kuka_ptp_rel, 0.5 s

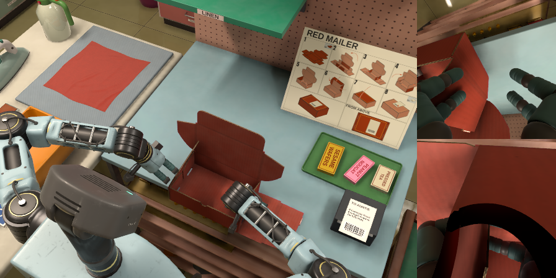R joints 61 39 -83 110 42 -78 -20, 487 -107 823, 40 2 -92, -6 100 0, 0, tips 19 -6 107, 19 7 106, -19 5 106, -19 -7 107. L joints 85 60 -91 132 65 -74 -33, 436 151 936, 37 -13 -92, 32 95 -1, 59, tips 18 38 120, 19 -38 120, -19 -38 120, -19 38 120. Torso joints 679. Base. Camera -118 -341 2011, 52 31 -79, 48 -88 -3

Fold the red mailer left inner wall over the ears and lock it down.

R: PTP_REL {A1 -0.01, A2 0.11, A3 0.01, A4 0.14, A5 -0.02, A6 0.00, A7 0.03}
R: GRIP(0.2)
L: PTP_REL {A1 -1.54, A2 -15.06, A3 0.80, A4 -15.93, A5 9.40, A6 -8.27, A7 12.49}
L: GRIP(59.5)
L: SET_index({index_x 0.0, index_y -1.1, index_z 0.2})
L: SET_middle({middle_x 0.0, middle_y -1.1, middle_z -1.0})
